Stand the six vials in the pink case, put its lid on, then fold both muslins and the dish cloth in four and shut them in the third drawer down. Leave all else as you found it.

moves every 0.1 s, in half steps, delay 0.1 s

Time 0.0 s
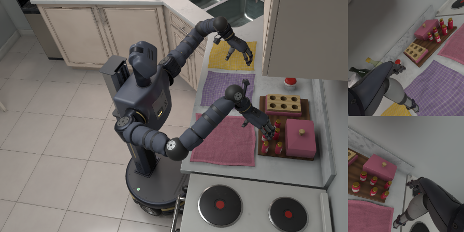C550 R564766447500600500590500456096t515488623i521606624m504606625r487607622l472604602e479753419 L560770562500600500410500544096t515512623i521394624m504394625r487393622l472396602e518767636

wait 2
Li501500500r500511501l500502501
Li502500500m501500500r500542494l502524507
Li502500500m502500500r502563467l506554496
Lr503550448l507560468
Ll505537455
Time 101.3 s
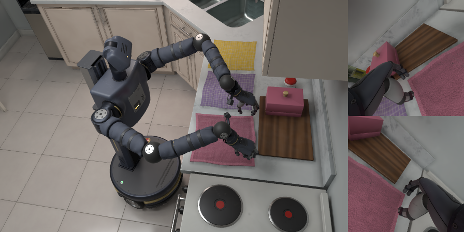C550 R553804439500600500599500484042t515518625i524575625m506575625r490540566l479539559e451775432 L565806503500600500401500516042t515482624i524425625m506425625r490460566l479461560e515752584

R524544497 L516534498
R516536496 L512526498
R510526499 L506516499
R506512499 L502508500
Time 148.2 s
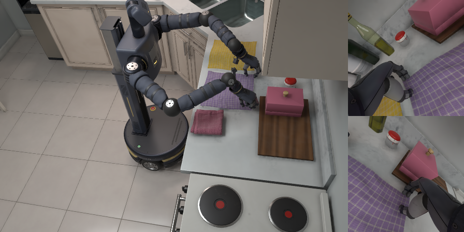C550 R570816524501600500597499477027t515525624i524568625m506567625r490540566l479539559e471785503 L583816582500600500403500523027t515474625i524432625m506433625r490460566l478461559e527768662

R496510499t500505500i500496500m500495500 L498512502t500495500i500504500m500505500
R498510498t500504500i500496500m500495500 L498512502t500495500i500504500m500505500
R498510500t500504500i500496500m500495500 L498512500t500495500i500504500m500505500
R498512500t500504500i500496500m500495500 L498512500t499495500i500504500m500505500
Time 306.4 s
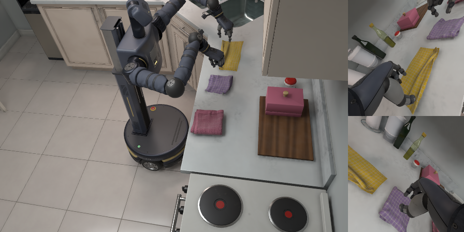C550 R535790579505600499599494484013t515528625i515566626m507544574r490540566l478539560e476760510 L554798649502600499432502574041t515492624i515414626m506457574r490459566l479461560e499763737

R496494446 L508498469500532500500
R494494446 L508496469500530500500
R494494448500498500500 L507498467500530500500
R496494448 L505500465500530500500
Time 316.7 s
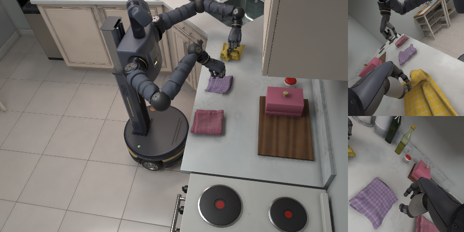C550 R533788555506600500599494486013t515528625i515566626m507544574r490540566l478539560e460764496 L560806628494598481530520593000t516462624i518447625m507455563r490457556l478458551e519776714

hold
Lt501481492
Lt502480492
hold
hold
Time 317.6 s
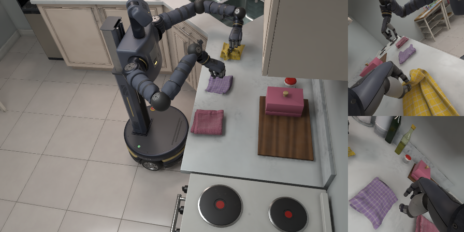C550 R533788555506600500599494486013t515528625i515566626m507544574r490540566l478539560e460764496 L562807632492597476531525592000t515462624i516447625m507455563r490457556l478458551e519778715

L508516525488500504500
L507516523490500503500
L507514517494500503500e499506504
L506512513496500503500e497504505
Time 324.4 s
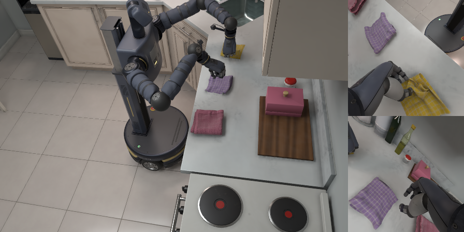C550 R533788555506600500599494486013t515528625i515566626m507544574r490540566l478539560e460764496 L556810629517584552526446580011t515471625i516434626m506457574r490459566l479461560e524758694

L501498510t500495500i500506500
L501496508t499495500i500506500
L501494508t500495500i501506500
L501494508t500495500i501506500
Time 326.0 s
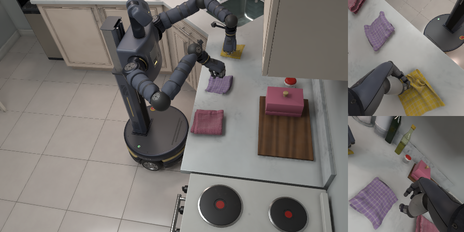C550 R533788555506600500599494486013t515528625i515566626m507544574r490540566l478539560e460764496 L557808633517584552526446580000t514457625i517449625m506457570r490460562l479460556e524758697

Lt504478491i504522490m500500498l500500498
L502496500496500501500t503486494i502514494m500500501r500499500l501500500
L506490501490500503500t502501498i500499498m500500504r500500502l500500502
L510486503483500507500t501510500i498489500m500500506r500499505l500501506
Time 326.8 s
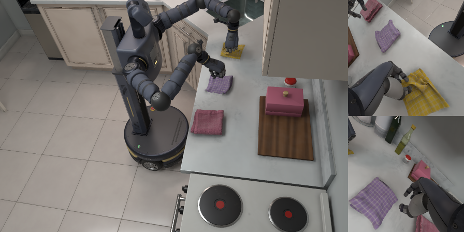C550 R533788555506600500599494486013t515528625i515566626m507544574r490540566l478539560e460764496 L559805633512592538528460587006t515468624i516438625m506457573r490459564l479461559e523761701

L516502498477498507500i500499500r500501501
L518506497477496505500
L518510495477496505500
L516512496475496508500
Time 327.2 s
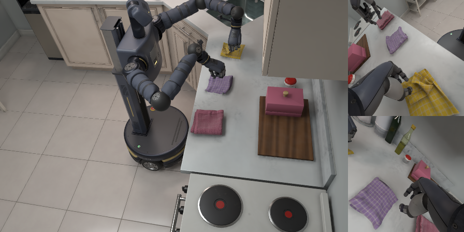C550 R533788555506600500599494486013t515528625i515566626m507544574r490540566l478539560e460764496 L563805631507598521528478594007t515469624i515437626m506457574r490459566l478461559e522764705

L516514496477496507500
L512518498482496505500
L506522499490498503500
L500522498
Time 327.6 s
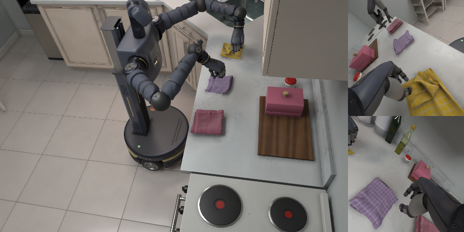C550 R533788555506600500599494486013t515528625i515566626m507544574r490540566l478539560e460764496 L566808630501600505525495597008t515469624i515437626m506457574r490460566l478461559e522771707

L498522498498500500500
L496518501
L498512502
hold
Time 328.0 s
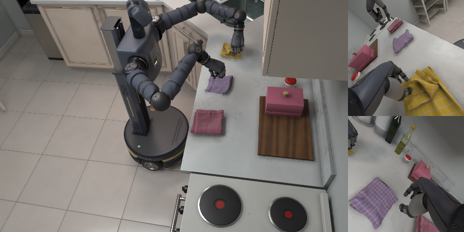C550 R533788555506600500599494486013t515528625i515566626m507544574r490540566l478539560e460764496 L565813630501600502525498597008t515469624i515437626m506457574r490460566l478461559e522773708

L500502500
hold
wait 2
L498506500
L498512500
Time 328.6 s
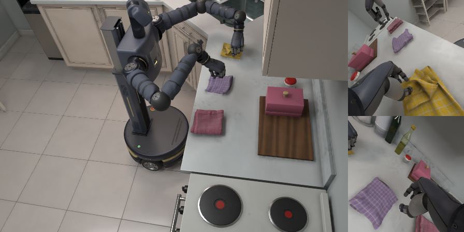C550 R533788555506600500599494486013t515528625i515566626m507544574r490540566l478539560e460764496 L566814630501600502525497597008t515469624i515437626m506457574r490460566l478461559e522774709

L500514500
L500514500
L500512502
hold
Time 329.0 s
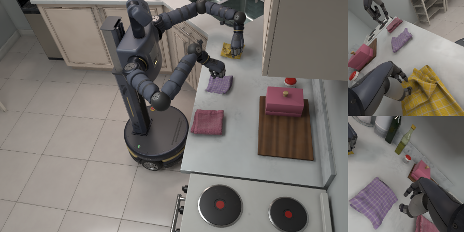C550 R533788555506600500599494486013t515528625i515566626m507544574r490540566l478539560e460764496 L565816630501600502525498597007t515469624i516438625m506457574r490460566l478461559e522775709

L502510502
hold
Li499498500
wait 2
Lt500501501
Lt500506501i499493501
L503508504498500500500t500517500i499482500
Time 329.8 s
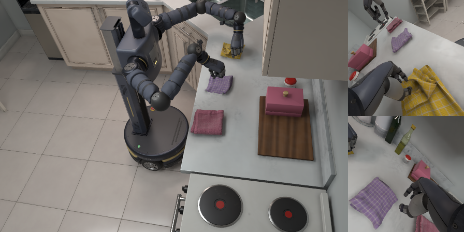C550 R533788555506600500599494486013t515528625i515566626m507544574r490540566l478539560e460764496 L565816630501600502525498597007t515469624i515437625m506457575r490460566l478461559e522775709

L503508508496500503500t500527499i499473499
L503508510496500503500t500527499i500481499
L504508512t501522498i501495500
L503508510t501513499i501503501
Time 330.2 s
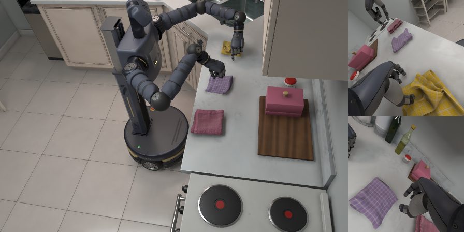C550 R533788555506600500599494486013t515528625i515566626m507544574r490540566l478539560e460764496 L566816631500600500526500597044t515493624i514413625m506457574r490460566l478461559e521776710

L503506508i500504501
L503506508t501500500i500503500
L503508510t500496501
L503508510t500494501i500504500
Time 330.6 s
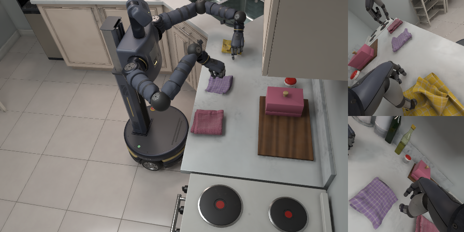C550 R533788555506600500599494486013t515528625i515566626m507544574r490540566l478539560e460764496 L566816632500600500525500597050t515501623i515415625m506457574r490460566l478461559e521776710

L501508510t500494501
L503508510t500493500i500501500
L503508508t500493500i500499500
L503508508t500494500
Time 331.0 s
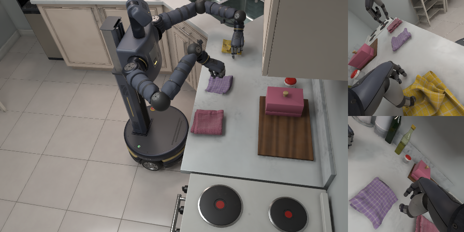C550 R533788555506600500599494486013t515528625i515566626m507544574r490540566l478539560e460764496 L566816634501600501525499597041t515494623i515418625m506457574r490460566l478461559e521776711

L503508506t500494501
hold
L500508502t500496501
Lt500496500
Lt500495500
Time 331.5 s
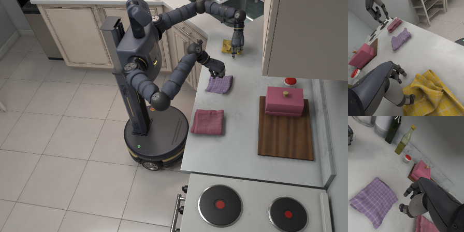C550 R533788555506600500599494487013t515528625i515566626m507544574r490540566l478539560e460764496 L566816635501600501525499597038t515490624i515417625m506457574r490460566l478461559e521776712

L502508500
L502498500t501496500
L500486500t501496500
L500474500
L500468500t500502500
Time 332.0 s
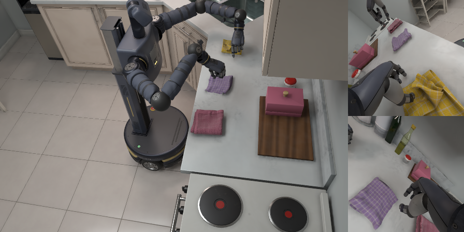C550 R533788555506600500599494486013t515528625i515566626m507544574r490540566l478539560e460764496 L567814635500600500525500597034t516486624i515417625m506457574r490460566l478461559e521776712

L500478500t499503500
hold
Lt500502500
hold
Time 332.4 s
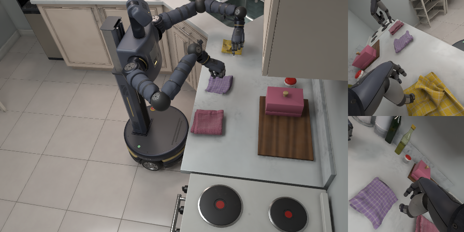C550 R533788555506600500599494486013t515528625i515566626m507544574r490540566l478539560e460764496 L567810635500600500525500597036t515488624i515417625m506457574r490460566l478461559e521774711

Lt500495500i500504500
L501500504t500488500i500512500
L501500506t500488500i500512500
L502498512502500500500t500490500i500512500
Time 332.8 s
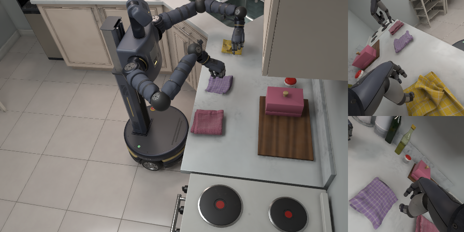C550 R533788555506600500599494486013t515528625i515566626m507544574r490540566l478539560e460764496 L567810635500600500525500597026t515481624i515425625m506457574r490460566l478461559e521774711

L502496514504500499500t500491500i500505500
L504496516504500497500t500493500i500505500
L504498516504500497500t500498500i500505500
L504498514504500499500t500501500i500502500
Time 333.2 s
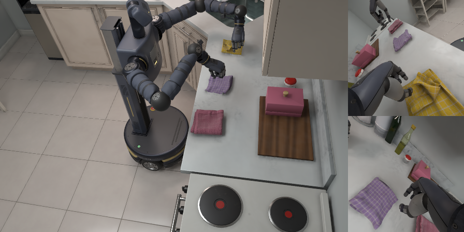C550 R533788555506600500599494486013t515528625i515566626m507544574r490540566l478539560e460764496 L568810638501600502525497597011t515471624i515433626m506457574r490460566l478461559e520774712

L504496514504500499500t500495499i501507499m500500499r500500499
L503500510504500499500t500498500i500501500m499500500r500500501
L501504508t500494499i501507498m500500499r500500499
L501508504502500500500t500501500i500498500m500500501r500500501
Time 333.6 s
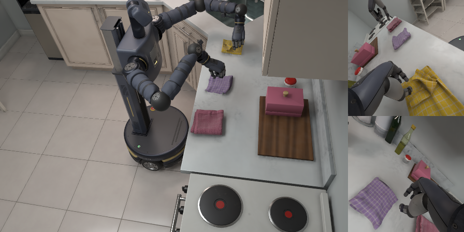C550 R533788555506600500599494486013t515528625i515566626m507544574r490540566l478539560e460764496 L568810641501600505525495597006t515469624i516438625m506457574r490460566l478461559e520773713

L500510502
L500508500t500502501
L500506500
hold
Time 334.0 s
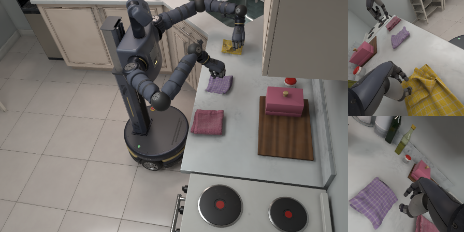C550 R533788555506600500599494486013t515528625i515566626m507544574r490540566l478539560e460764496 L569811641502600506525494597008t515470624i516437625m506457575r490460566l478461559e520774713

hold
hold
L498504502
L498514502
L500520502
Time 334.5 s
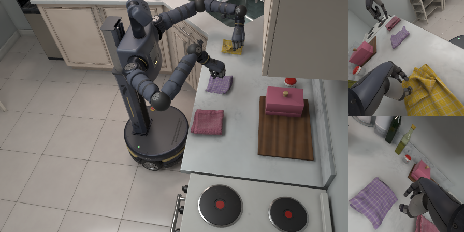C550 R533788555506600500599494486013t515528625i515566626m507544574r490540566l478539560e460764496 L568812642502600506525494597008t515469625i516437625m506457575r490460566l478461559e520774713

L500520502
L500518500
L500514500
L500514502i499499501
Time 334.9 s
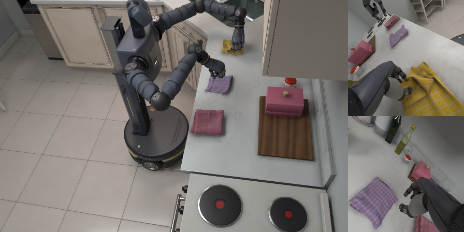C550 R533788555506600500599494486013t515528625i515566626m507544574r490540566l478539560e460764496 L568816642502600505525494597007t515470625i516438625m506457575r490460566l478461559e520776714

L502512502
Li499498501
hold
Li499497501
hold
Li499496501
L503510506t500508499i499487500
L504510512498500502500t500518499i499476500
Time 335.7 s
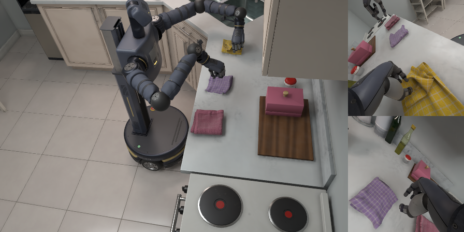C550 R533788555506600500599494486013t515528625i515566626m507544574r490540566l478539560e460764496 L568815642502600505525495597008t515470625i515438625m506457575r490460566l478461559e520776713

L504510514496500503500t500525498i499470499
L503508510t500515500i500472499
L503508506500500500500t500504500i501480498
L503508506i501497500m500500499
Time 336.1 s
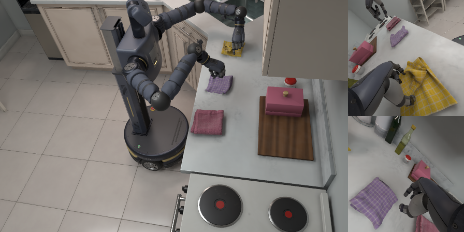C550 R533788555506600500599494486013t515528625i515566626m507544574r490540566l478539560e460764496 L569816644501600503525497597045t515492624i515408624m506457575r490460566l478461559e519777715

L501506506t501489500i501518501m500500498r500500498l501499499
L501506506500500500500t500499501i500510502m500500499r500500499l501500500
L503508508i500509501
L503510510t500495500i501508501
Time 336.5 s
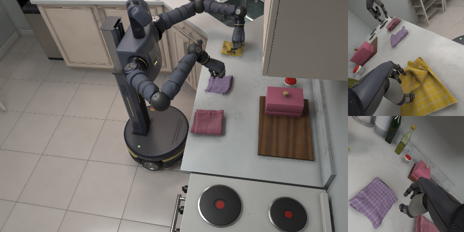C550 R533788555506600500599494486013t515528625i515566626m507544574r490540566l478539560e460764496 L569816645501600501526499597037t515487625i515413625m506457573r490460565l479461559e518777716

L503510510502500502500t501485498i501516500m500500497r500500497l500500498
L503510510t501478496i502523498
L503510510t499500500i500504500m500500501r500500501l500500501
Lt499497500i500506499m500500501r500500501l500499500
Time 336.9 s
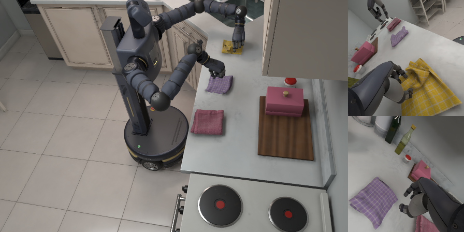C550 R533788555506600500599494486013t515528625i515566626m507544574r490540566l478539560e460764496 L570816646500600501526499597014t516472622i516429624m506457571r490460563l479461557e518778716

L501508504t500497500i500505500m500500497r500500497l500499498
Lt500495500i500504500m500500497r500500497l501500497
Lt500499500m500500497r500500497l501500498
Lt500500501m500500497r500499498l500499498
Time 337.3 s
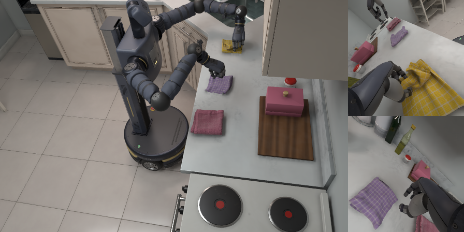C550 R533788555506600500599494486013t515528625i515566626m507544574r490540566l478539560e460764496 L570816646500600501525499597012t515471623i516431624m506457569r490460562l479461556e518778716

Lt500501501m500499498
Li500500501m500499500r499499500l500499500
L500504502t500501500i500499501m500500502l500500501
L500498502t500506500i500496501m500500503r500500502l500500502
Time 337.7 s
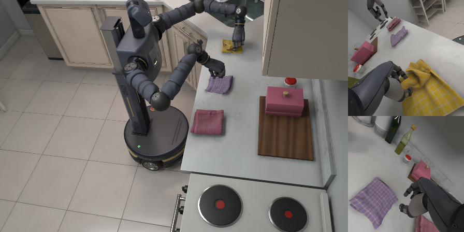C550 R533788555506600500599494486013t515528625i515566626m507544574r490540566l478539560e460764496 L570816646500600501525499597013t515472624i516431625m506456568r490459560l479459555e518778716

L500490502t500512500i500491500r500500503
L500478502t500513500i499490500m500500502r500499503l500500502
L500466500m500500504r500500502
L500458498t500505500r500500502l500500502
